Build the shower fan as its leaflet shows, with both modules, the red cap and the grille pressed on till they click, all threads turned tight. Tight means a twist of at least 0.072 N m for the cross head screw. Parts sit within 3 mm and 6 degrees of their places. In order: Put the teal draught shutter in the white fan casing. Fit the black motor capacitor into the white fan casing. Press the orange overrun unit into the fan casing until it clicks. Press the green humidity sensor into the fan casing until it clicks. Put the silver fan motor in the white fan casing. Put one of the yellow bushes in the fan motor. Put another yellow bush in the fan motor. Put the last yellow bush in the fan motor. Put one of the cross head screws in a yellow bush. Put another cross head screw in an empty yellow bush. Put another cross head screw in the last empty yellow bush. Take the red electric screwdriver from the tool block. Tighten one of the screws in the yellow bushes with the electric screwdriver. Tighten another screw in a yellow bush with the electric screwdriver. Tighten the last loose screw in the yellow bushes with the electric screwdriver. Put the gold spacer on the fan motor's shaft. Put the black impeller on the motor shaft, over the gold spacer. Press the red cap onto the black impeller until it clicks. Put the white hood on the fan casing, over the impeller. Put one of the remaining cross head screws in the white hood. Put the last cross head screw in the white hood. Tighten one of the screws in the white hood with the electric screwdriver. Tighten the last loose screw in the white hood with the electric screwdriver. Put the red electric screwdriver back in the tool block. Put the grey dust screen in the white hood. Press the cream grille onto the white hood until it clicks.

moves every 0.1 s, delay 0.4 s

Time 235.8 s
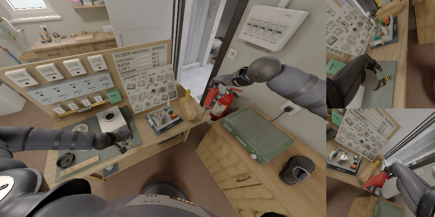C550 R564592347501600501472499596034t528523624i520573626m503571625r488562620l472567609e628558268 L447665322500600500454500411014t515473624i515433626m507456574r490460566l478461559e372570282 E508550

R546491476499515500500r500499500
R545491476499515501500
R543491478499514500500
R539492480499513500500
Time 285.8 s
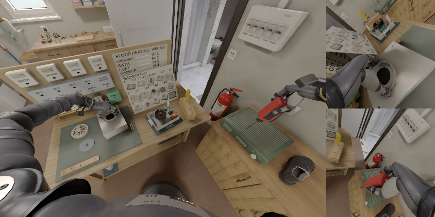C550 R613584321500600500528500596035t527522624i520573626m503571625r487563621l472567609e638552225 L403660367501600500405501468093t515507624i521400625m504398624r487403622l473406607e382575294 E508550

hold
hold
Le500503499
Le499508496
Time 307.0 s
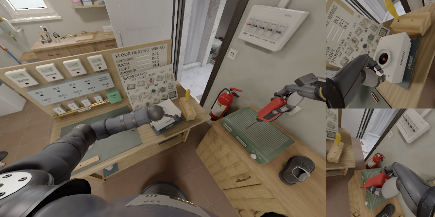C550 R613584321500600500528500596035t527522624i520573626m503571625r487563621l472567609e638552225 L490645351483598503486500401000t515463624i516442625m506456571r491460563l479461557e418606302 E508550

L500505498
L499510499
L499510500
L500508500
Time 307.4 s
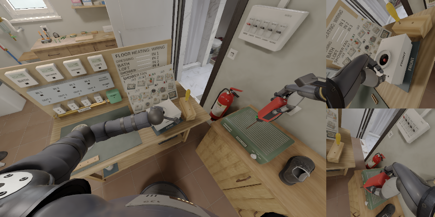C550 R613584321500600500528500596035t527522624i520573626m503571625r487563621l472567609e638552225 L491645351484598511486508401000t515463624i516442625m506456571r491460563l479461557e417607301 E508550

L500507499
L500507499
L500505500
hold
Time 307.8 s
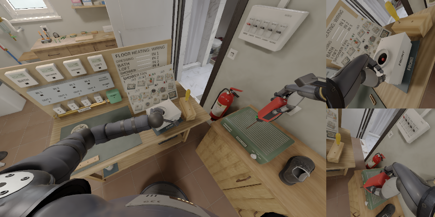C550 R613584321500600500528500596035t527522624i520573626m503571625r487563621l472567609e638552225 L491649351484598512486510401000t515463624i516442625m506456571r491460563l479461557e416609299 E508550

hold
hold
Lt501499500i500501500
Lt500501500i500501500
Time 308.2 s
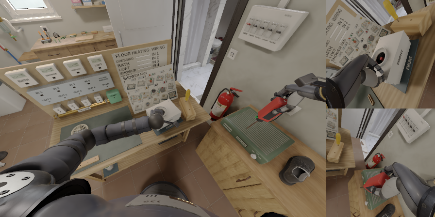C550 R613584321500600500528500596035t527522624i520573626m503571625r487563621l472567609e638552225 L491652351484598512486510401000t515463624i516442625m506456571r491460563l479461557e417610298 E508550

Lt500502500i500499500
Lt500503500i500497500
Lt500503500i500496500
hold
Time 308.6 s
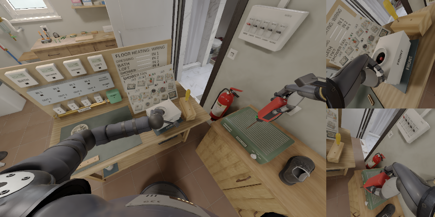C550 R613584321500600500528500596035t527522624i520573626m503571625r487563621l472567609e638552225 L491652351484598512486510401000t515463624i516442626m506456571r491460563l479461557e417610298 E508550

Lt500502500
hold
Lt500502500
hold
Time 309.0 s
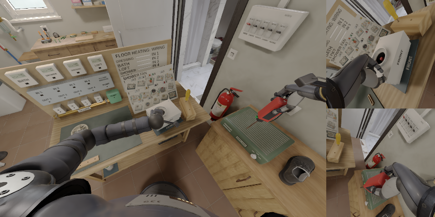C550 R613584321500600500528500596035t527522624i520573626m503571625r487563621l472567609e638552225 L491652351484598512486510401004t515466624i516439625m506456571r491460563l479461557e417610298 E508550

hold
L496491498
L490484495500499500500e490493502
L480487489500497500500m500500501r500500501l500500501e482493497
L469497483500495500500i499499500m500500502r500500502l500500502
L461503479499493500500m500500502
L456505477499493500500t500501500m500500502r500500502
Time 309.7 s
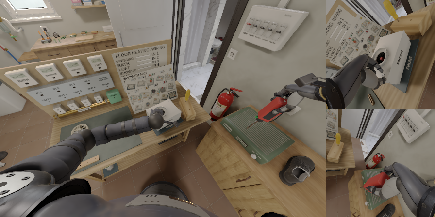C550 R613584321500600500528500596035t527522624i520573626m503571625r487563621l472567609e638552225 L490650350484598512486510401006t515468624i516438625m506456571r491460563l479461557e416609298 E508550

L455505476499493500500l501500501
L455505475499493500500m500500501e463486476
L455506475498493500500m500500501e463482476
L455506476498493500500e464479474
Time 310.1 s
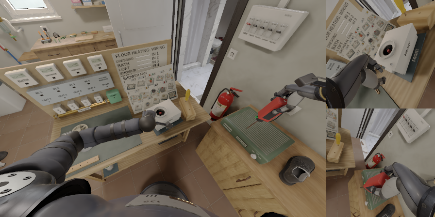C550 R613584321500600500528500596035t527522624i520573626m503571625r487563621l472567609e638552225 L478648344483598510493509401007t515468624i516437626m506456572r491460564l478461558e406607294 E508550

L455506476499493500500e466476473
L454505476499493500500
L454505476499493500500
L455505476499492500500
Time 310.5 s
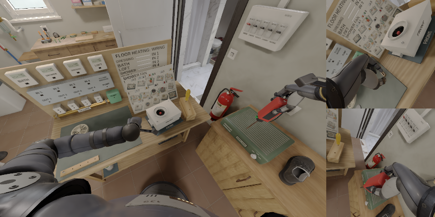C550 R613584321500600500528500596035t527522624i520573626m503571625r487563621l472567609e638552225 L459650333483598507504508400008t515469624i515437626m506456574r491460566l479461559e389602283 E508550

L455506475499492500500
L455506476499493500500
L455505476498493500500
L455505476498493500500
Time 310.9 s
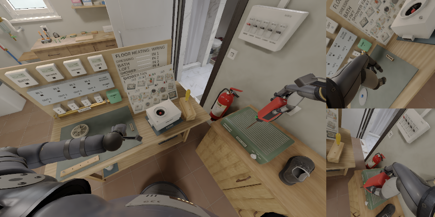C550 R613584321500600500528500596035t527522624i520573626m503571625r487563621l472567609e638552225 L439653323483598504514507401008t515469624i515437626m506456574r491460566l479461559e375590271 E508550

L455506476499493500500
L454506475499493500500
L454505476499493500500
L455505476499493500500
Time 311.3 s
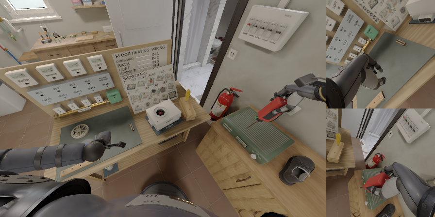C550 R613584321500600500528500596035t527522624i520573626m503571625r487563621l472567609e638552225 L420655312483598500525505403008t515469624i515437626m506456574r491460566l479461559e366573262 E508550

L455505476499493500500
L454506476499493500500
L454506476499493500500
L455505476499493499500
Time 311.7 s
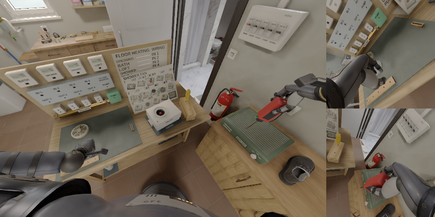C550 R613584321500600500528500596035t527522624i520573626m503571625r487563621l472567609e638552225 L400658302483599497535503406008t515469624i515437626m506456574r491460566l479461559e363554258 E508550

L458505477499493499500
L462504479499494500500
L470503484499496501500
L478502489499497501500
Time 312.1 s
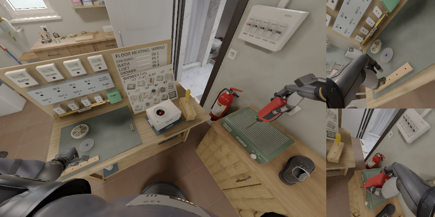C550 R613584321500600500528500596035t527522624i520573626m503571625r487563621l472567609e638552225 L380660291484599494545502411008t515469624i515437626m506456574r491460566l479461559e363543258 E508550

L488502494499498500500
hold
L500500499
hold
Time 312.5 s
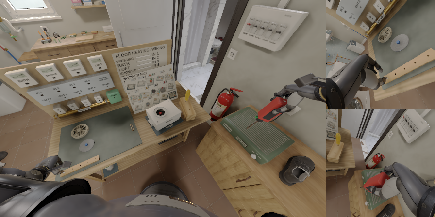C550 R613584321500600500528500596035t527522624i520573626m503571625r487563621l472567609e638552225 L364662283485599492552501415008t515469624i515437626m506456574r491460566l479461559e364538257 E508550

hold
L500500500
hold
hold
hold
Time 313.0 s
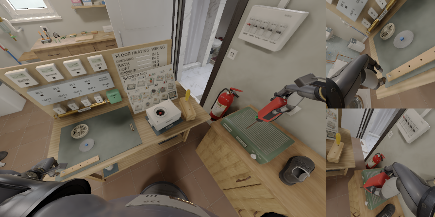C550 R613584321500600500528500596035t527522624i520573626m503571625r487563621l472567609e638552225 L361662281485598490554500416008t515469624i515437626m506456574r491460566l479461559e364538257 E508550

L500508500
L500516500
L500518500
L500516500
L500513500
L499510500
hold
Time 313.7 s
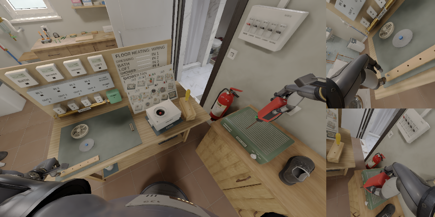C550 R613584321500600500528500596035t527522624i520573626m503571625r487563621l472567609e638552225 L361666281485598490554500416008t515469624i515437626m506456574r491460566l479461559e363541257 E508550

hold
hold
hold
hold
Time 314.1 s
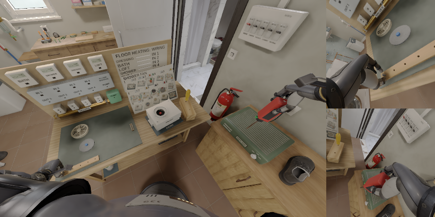C550 R613584321500600500528500596035t527522624i520573626m503571625r487563621l472567609e638552225 L361672281485598490554500416008t515469624i515437626m506456574r491460566l479461559e363547257 E508550

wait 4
L500500499
Lt500497500i500504500
Lt500496500i500505500
Li501506500
Lt501497500i501506500
Lt501497501i501506500
Lt500499501i500502500
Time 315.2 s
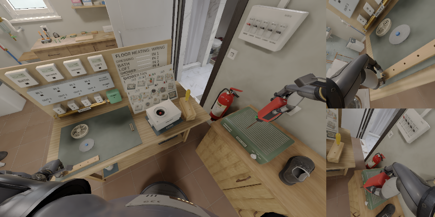C550 R613584321500600500528500596035t527522624i520573626m503571625r487563621l472567609e638552225 L361672281485598490554500416005t515468624i515439626m506456574r491460566l479461559e363547257 E508550

Lt500498499i500504498m500500499r499500499
Lm500500498r499500498l500500499
Lm500500497l500500498
Li500502499r500499498
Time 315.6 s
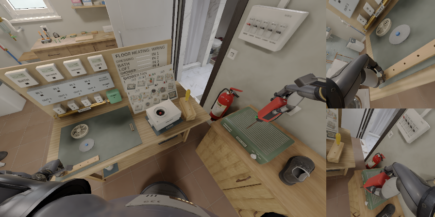C550 R613584321500600500528500596035t527522624i520573626m503571625r487563621l472567609e638552225 L361672281485598490554500416000t515465625i516444626m506456574r491460566l479461559e363547257 E508550

hold
hold
L500498500
L500496500
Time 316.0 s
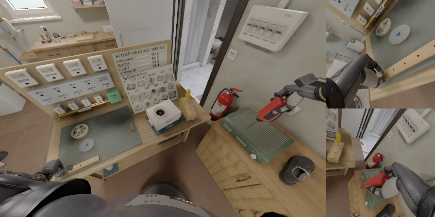C550 R613584321500600500528500596035t527522624i520573626m503571625r487563621l472567609e638552225 L361672281485598490554500416000t515466624i516445625m506456572r490460564l479461558e363547257 E508550

L500493500
L500489500
L500482499
L500475499
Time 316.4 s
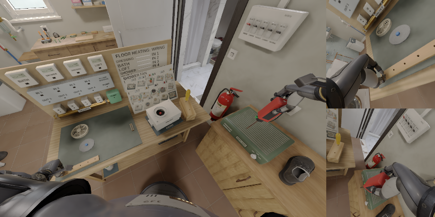C550 R613584321500600500528500596035t527522624i520573626m503571625r487563621l472567609e638552225 L361671281485598490554500416000t515466624i516445625m506456571r490459563l479461557e363547257 E508550

L500464500
L502456502e511455494
L510455508e513456494
L520460515e514463499
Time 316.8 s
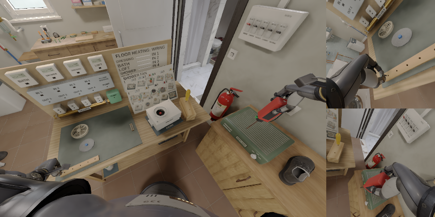C550 R613584321500600500528500596035t527522624i520573626m503571625r487563621l472567609e638552225 L361665281485598490554500416000t515466624i516445625m506456571r490459563l479461557e363542257 E508550

L527474521500505500500
L531489525500509500500
L535497529500510499500
L538500531500509499500
